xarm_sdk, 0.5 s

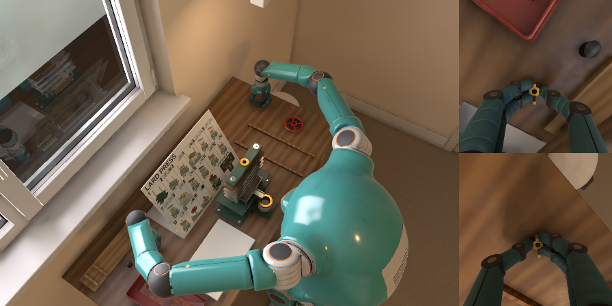R 570 -515 17, -1 0 -100, -70 -71 0, 7, tips 0 -12 145, 12 11 146, -12 13 146. L 567 318 17, 0 0 -100, 83 55 0, 7, tips 0 14 145, 12 -11 146, -12 -10 146. Base. Camera -7 602 1511, 31 -45 -84, -84 -55 -1
right.set_servo_cartesian([569.7, -515.2, 17.0, 179.9, 0.5, -44.5])
right.set_gripper_position(44)
right.move_thumb(0.0, -11.7, 144.9)
right.move_index(11.5, 11.0, 146.2)
right.move_middle(-11.5, 12.8, 146.3)
left.set_servo_cartesian([566.8, 318.1, 16.6, -179.9, -0.3, 123.5])
left.set_gripper_position(50)
left.move_thumb(0.0, 13.8, 145.2)
left.move_index(11.5, -11.1, 146.4)
left.move_middle(-11.5, -10.1, 146.2)
base.move(0.0, 0.0, 0.0)

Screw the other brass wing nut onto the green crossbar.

right.set_servo_cartesian([565.6, -506.9, 39.2, 179.9, 0.5, -44.0])
right.set_gripper_position(0)
right.move_thumb(0.0, 6.6, 136.4)
right.move_index(11.5, -2.3, 140.8)
right.move_middle(-11.5, -2.1, 140.3)
left.set_servo_cartesian([563.7, 312.8, 40.4, -179.9, 0.1, 123.9])
left.set_gripper_position(0)
left.move_thumb(0.0, -5.2, 136.2)
left.move_index(11.5, 3.8, 140.3)
left.move_middle(-11.5, 2.9, 140.2)
base.move(-0.1, 0.1, 0.0)
